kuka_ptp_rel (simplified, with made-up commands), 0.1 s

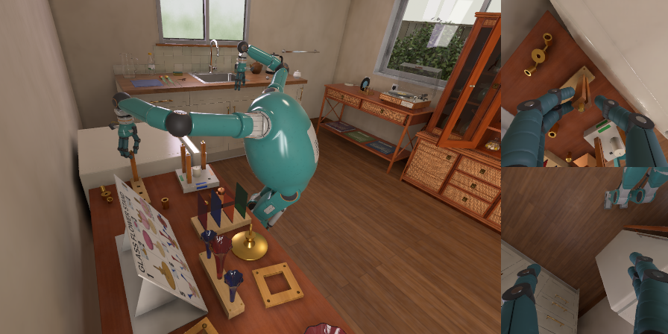R joints 101 119 -45 115 123 -111 -58, 324 -414 330, 0 0 -100, 0 100 0, 126, tips 0 -75 146, 12 74 147, -12 74 147. L joints 106 81 -75 76 -80 93 -69, 570 408 170, 0 0 -100, 1 -100 0, 29, tips 0 24 146, 12 -22 147, -12 -22 147. Torso joints 404. Base. Camera -169 1259 737, 19 -84 -51, -96 -26 8

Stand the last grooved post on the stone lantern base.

L: GRIP(18.8)
